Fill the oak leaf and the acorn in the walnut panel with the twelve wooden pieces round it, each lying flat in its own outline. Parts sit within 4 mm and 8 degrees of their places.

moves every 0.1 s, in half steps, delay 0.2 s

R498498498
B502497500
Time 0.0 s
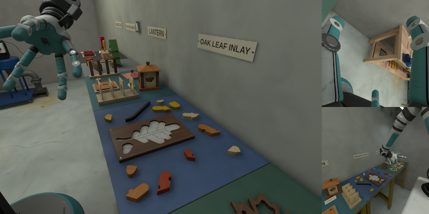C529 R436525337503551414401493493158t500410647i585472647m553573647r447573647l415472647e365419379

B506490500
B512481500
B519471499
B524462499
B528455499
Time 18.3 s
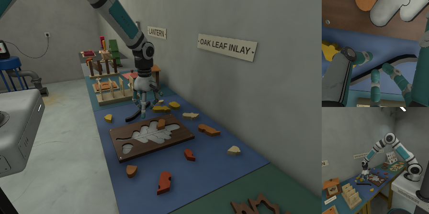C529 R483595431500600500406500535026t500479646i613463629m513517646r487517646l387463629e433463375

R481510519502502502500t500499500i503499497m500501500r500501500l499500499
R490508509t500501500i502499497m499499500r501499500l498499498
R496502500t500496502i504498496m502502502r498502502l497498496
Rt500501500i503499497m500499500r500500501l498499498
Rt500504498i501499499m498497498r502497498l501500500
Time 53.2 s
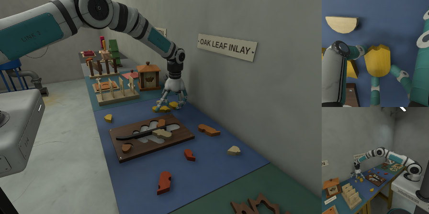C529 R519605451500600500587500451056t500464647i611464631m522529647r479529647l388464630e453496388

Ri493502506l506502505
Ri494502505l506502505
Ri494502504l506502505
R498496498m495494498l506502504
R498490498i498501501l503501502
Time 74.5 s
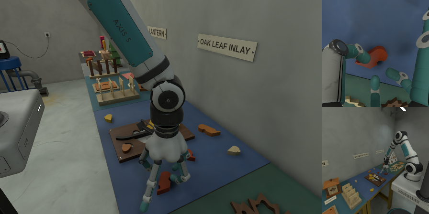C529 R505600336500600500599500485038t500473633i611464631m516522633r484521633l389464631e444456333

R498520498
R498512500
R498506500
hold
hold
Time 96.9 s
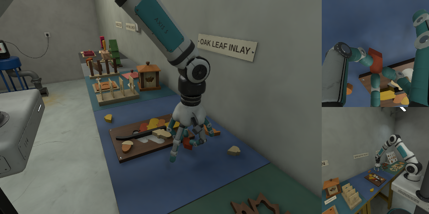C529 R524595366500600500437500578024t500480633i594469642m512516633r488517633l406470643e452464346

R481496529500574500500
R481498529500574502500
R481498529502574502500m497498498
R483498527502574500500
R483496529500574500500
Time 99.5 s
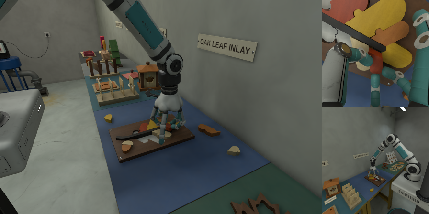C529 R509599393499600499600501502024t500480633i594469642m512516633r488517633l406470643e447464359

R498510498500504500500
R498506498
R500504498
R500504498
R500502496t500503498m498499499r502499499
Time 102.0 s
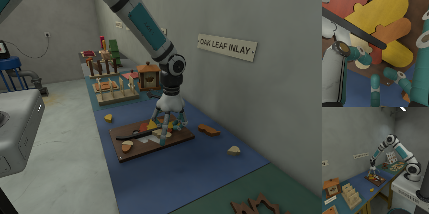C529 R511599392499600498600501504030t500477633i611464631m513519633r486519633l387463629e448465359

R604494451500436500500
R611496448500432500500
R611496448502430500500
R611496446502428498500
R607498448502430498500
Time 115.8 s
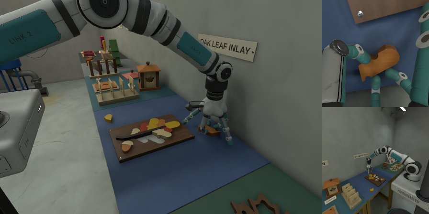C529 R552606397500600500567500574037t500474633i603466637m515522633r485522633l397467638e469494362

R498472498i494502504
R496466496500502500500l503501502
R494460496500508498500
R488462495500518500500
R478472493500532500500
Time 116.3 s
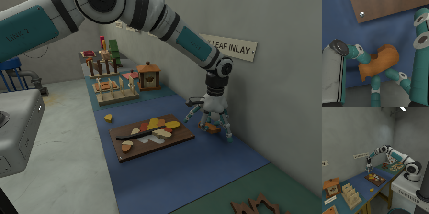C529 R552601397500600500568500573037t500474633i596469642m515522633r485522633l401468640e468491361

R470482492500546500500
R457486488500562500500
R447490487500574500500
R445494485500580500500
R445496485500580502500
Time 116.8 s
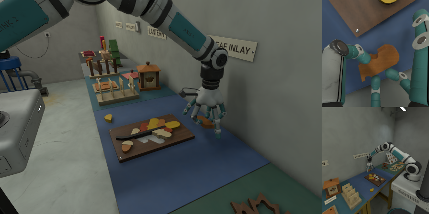C529 R545595395501600500590499544037t500474633i595469643m515522633r485522633l404469642e463482360

R445496485500580502500
R445496487500582500500i499500500m500496498r500495498
R445496485500582500500
R445498485500580500500
R445498485500580500500
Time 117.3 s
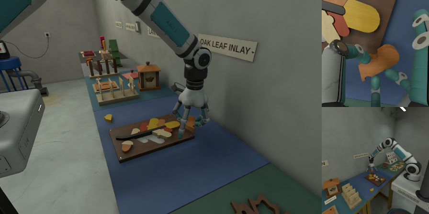C529 R530594392500600499595499470037t500474633i594469643m515522633r485522633l404469642e455471358

R445498485500580500500
R445498485500580502500
R445498485500580502500
R445498485500582500500
R445498485500582500500
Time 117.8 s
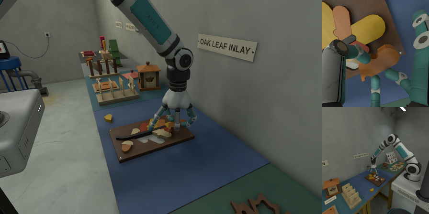C529 R515594388500600499548499412037t500474633i594469643m515522633r485521633l404469642e447463356

R445498485500580500500
R447498485500578500500
R453504486500568500500
R463512490500554500500m501496499r499495499
R476516493500538500500
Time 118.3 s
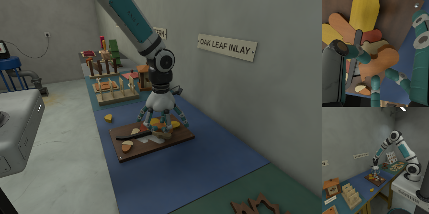C529 R502594385500600499481499402037t500474633i594469643m515522633r485521633l404469642e439456353

R484514495500524502500
R492510496
R496508496500502500500
hold
hold
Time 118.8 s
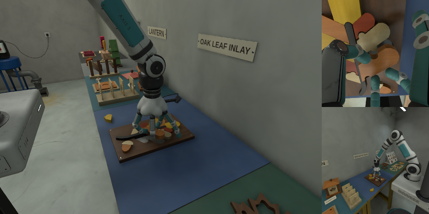C529 R494598383499600500444499417037t500474633i594469643m516522633r484521634l404469642e438456354

hold
R500500496500500498500t500505497l500500499
R500504496500498496500i501500499r501496497l499499499
R498508496t500504498i503499499m500497499r501496498
R498512498i504499498l498499499
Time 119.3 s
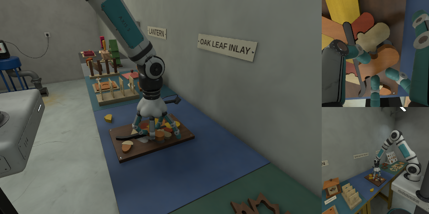C529 R494599383500600499444499417037t500474633i594469643m516522633r484521634l405469642e438456354

R502510500i504499498l498499499
R504506504502500500500m500498499l498499498
Ri503499498l498499498
R498502498r500497498
R498504498l498500499
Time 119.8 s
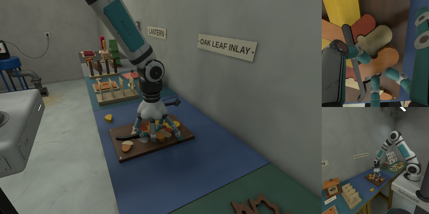C529 R495601384501600500445500416037t500473633i598468641m516521633r484521634l402468641e440457355

R500506498i502500499l498500499
R500504498
Rt500503498
R498500498t500501500i499500500m500499500r500499500
Rt500499500m500501500r500501500l501500500
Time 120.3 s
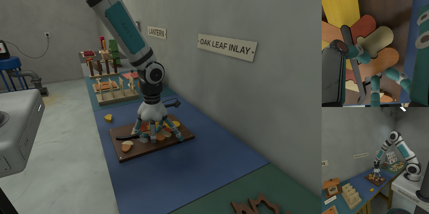C529 R495603384501600500445500416037t500474633i601467639m516522633r484521633l400468639e441458355

Rm501501500r499501500
Rt500498500
Ri505498497m501501500r499501500l494498496
Rt500499500i509497494l491497494
Rt500500499i510497493l490497493
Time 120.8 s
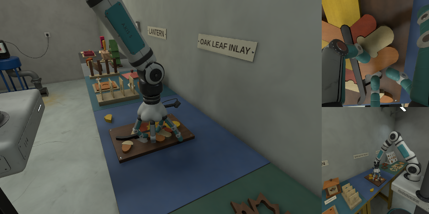C529 R495603384501600500445500416039t500472634i600468639m517522633r484522633l401468639e441458355

Ri507498494l493498495
Ri504499496l495498496
Ri502499498l497499497
R500496498
R500490498i503499498l499500499
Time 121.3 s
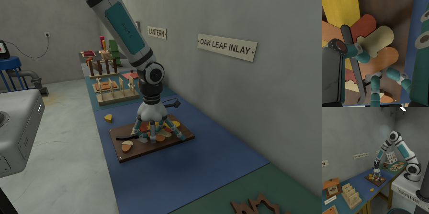C529 R495603384501600500445500416040t500472633i609465632m517523633r483523633l389464631e441458355

R498484498i503499497r500500499
R492478500500492500500l498499498
R484474507500482500500t500502500m498498500r502498500l497499497
R475478515500468500500m499499499r501499500l498499498
R463486522500454500500t500502499i496501503m498498498r501498499l500500499
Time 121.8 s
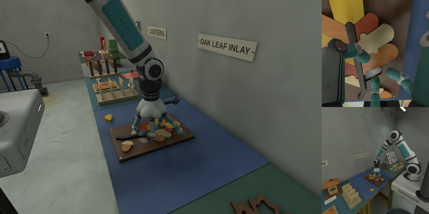C529 R494600384501600500449500414040t500472633i612463629m517523633r483523632l390464632e439456355

R452490531500438500500t500502500i501500500m499498500r501499500l498499498
R442494537500426502500t500502499i499500501m499498499r501498499l499500499
R438496539500422502500t500500501i502499498m500500501r501500501l496499496
R438496539500420500500t500501500i501500500m499499500r501499500l497499497
R438496539500420500500t500500501i501500499m500500501l496499496
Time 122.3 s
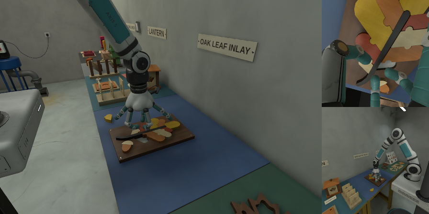C529 R481597393501600500501500400034t500475632i612463630m515520632r485520632l390464632e432453356

R438498541500420502500
R438498539500420502500
R438498539500420502500
R438498539500420502500
R438498539502420502500
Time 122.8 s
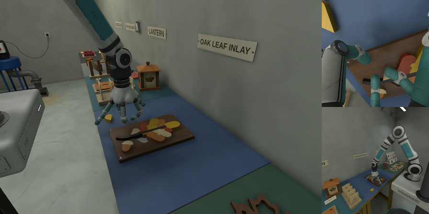C529 R464596404501600499570499429034t500475633i613463629m515520633r486520632l390465632e424451361

R438498539502420502500
R440498537500422502500
R448502533500434502500
R457506526502448502500
R471510518502464500500
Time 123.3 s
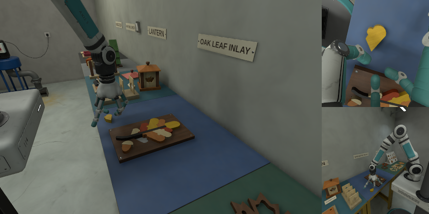C529 R448596416500600499600500496034t500475633i613463629m515520633r486520632l390465632e417451365

R482510509500476500500
R492506502
hold
hold
R500510498502500500500
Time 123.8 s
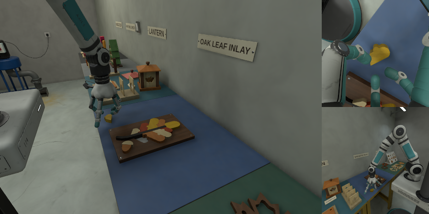C529 R442599419500600499598500521034t500475633i613463629m515520633r486520632l390465632e415452369

R498520498
R498526498
R500526498
R500520498
R500514496
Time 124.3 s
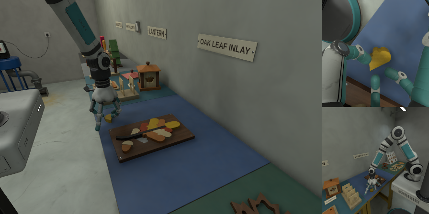C529 R442604420500600500598500521034t500475633i613463629m515520633r486520632l390465632e416454372

hold
hold
R498498498t500502499m498498499r501499500l497499497
Rt500505499m496496499r503496500
Rt500505500
R500498498t500504500m497496500r503496500
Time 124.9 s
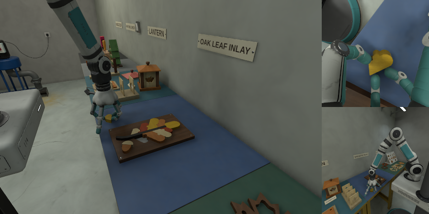C529 R442606419500600500598500521033t500475633i613463629m515520633r486520632l390465632e418455374

Rt500500499m500499500r500499500
Rt500502498i498501502m499498498r501498498l499499499
Rt500503497i494502505m499497497r501497497l502500502
Rt500504498r502497498l504501504
Ri494502505l506502505
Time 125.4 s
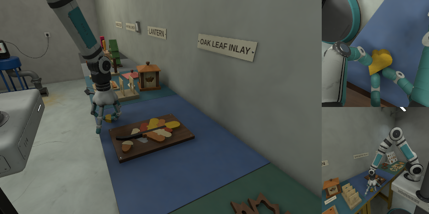C529 R442606419500600500598500521027t500478633i613463629m512517633r488517633l390464632e418455374

Ri494502505
Ri494502505l503501503
Ri494502504r500496498
R500492498i494502504l501500500
R500482498i493502504l501501501
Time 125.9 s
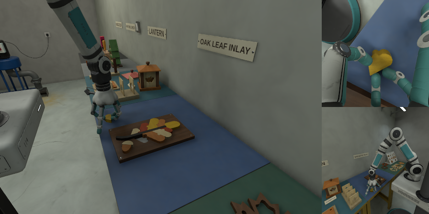C529 R442606419500600500598500521026t500478633i603467637m512518632r489517633l397467638e418455374

R498472498i494502504l503501502
R500464496i495502503m500497499l504501503
R504462492500508500500l501500501
R509464487500518500500l501500500
R517474481500532500500l499500499
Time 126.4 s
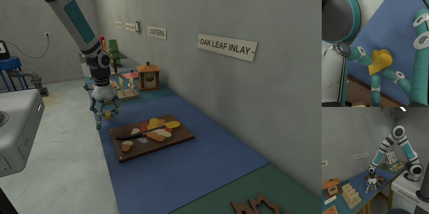C529 R442600419500600500598500521026t500478633i595469643m512517632r488517632l401467640e416453370

R527482473500546500500m500496499l498500499
R536488464500562500500
R542492458500576500500
R546494454500580500500
R546496454500580500500
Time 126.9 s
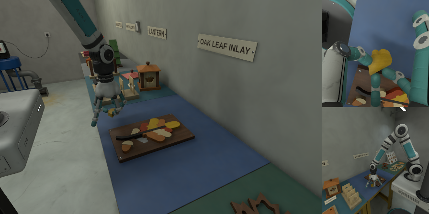C529 R448595414500600500599500485026t500478633i594470643m512517633r489517632l401468641e416450363

R546496454500580498500
R546496454500580498500
R544498454500582500500t500505497r499496499
R544498456500582500500
R546498456498580498500
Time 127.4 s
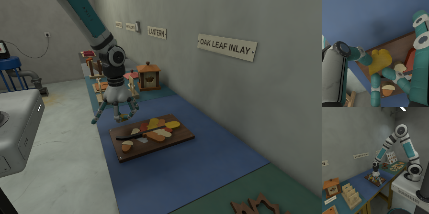C529 R462594400500600501554501416026t500478633i594470643m512517633r489517632l399468640e420449358

R546498454498580498500
R544498454500580500500
R544500454500578500500
R538506460500568498500m501496499r498497499
R531512470500554498500
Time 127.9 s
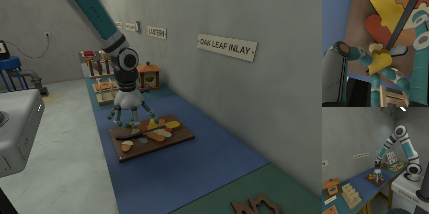C529 R475594388500600500480500402026t500478633i594470643m512517633r488517633l399468640e425449353

R519514479500538500500
R511514485498524500500
R506510492
R500506496500502498500
R498502498
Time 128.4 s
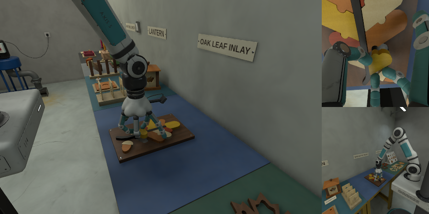C529 R481598382500600499443499418027t500478633i594470643m512517633r487517633l399468640e431451352

hold
hold
R500500496500496500500
R500504494502494498500t500504497i501499500m501497498
R498508496i502499499l497499498
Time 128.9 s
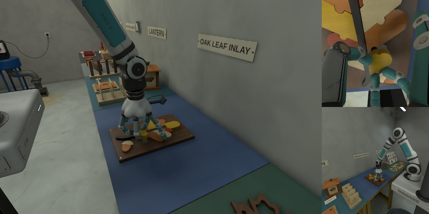C529 R481599382501600499444500417027t500478633i594470643m512517633r487517633l399468640e431452353

R498510498500500500500i503499498r500498499
R500510502i503499498l497499497
R502506502500502500500i503499498m500498499l497499498
R500504500i503499498
Ri503499498l501500501
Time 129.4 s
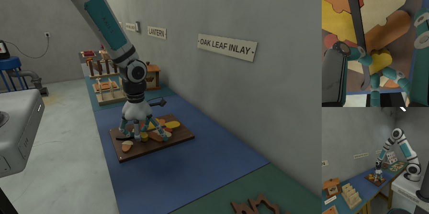C529 R482601382501600500445500417027t500478633i597469641m513517633r487517633l397467638e433453354

R498502498l501500500
R500506498t500503498l499499499
R500506498
R500502498m500498499r500498499l497499498
Rt500501500m500499500r500499500l499500499
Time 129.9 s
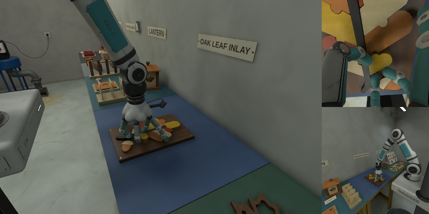C529 R482603383501600500445500417027t500478633i600468639m513517633r487517633l398467638e434454355

Rt500499500m500501500r500501500l501501501
R500500496m501501500r499501500
Rt500498500
Ri506498496m501502500r499502500l496499497
R498498498i509497493l494498495
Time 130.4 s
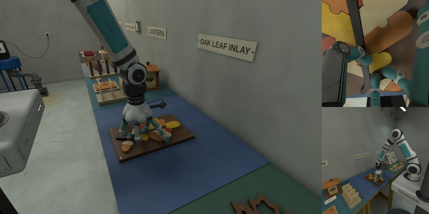C529 R482603382501600500445501417028t500477633i600468639m513518633r487518633l397467638e435454355

Ri510497492l492497493
Ri507497494l496498496
Ri505498496l496498496
Rl496499496
R500496498l496499496
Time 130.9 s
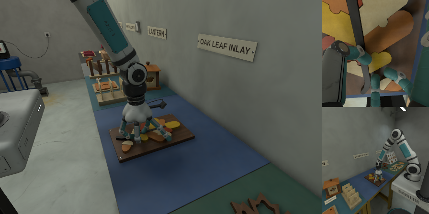C529 R482603382501600500445501417032t500476633i610464631m514519633r486519633l391465633e435454355

R500490498
R500482498
R498474498
R498466498t500499500i500500499m501501500r499501500
R502466502502500498500t500495500m503504500r497504500
R508466506504498494500t500492500i501500499m505506500r495506500l494498494
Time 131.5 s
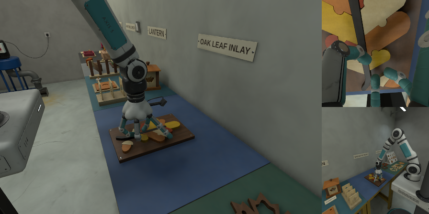C529 R482600383501600500445501417032t500476633i612463630m514519633r486519633l392465633e432452353

R513454513507498490500t500490504i504499496m506508504r494508504
R519436521509498486500t500489508i504499496m507509508r493509508l496499496
R526422531513496479500t500492509m504506508l496499496
R532416536517494475500t500495506m504506507r496506507
R534420540517494475500t500497503l496499496
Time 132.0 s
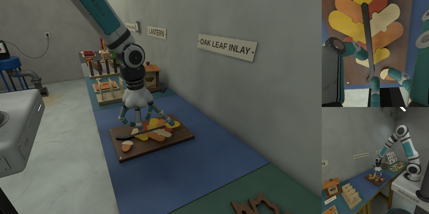C529 R485588386509599505446509416052t500465637i611464631m520528637r480527637l390464632e423447349

R534432542517496475500i504499496
R532448544519496473500t500499500
R530460542519496473500t500501500
R526476535517496479500t500499500
R519486527513496483500i503499497
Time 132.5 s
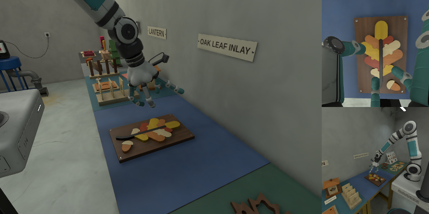C529 R495568398532593521455534417066t500459643i611464631m524533644r476533644l390465632e412443342

R513494517509498487500t500499500
R507498512506498492500
R502498504i502499498
hold
hold
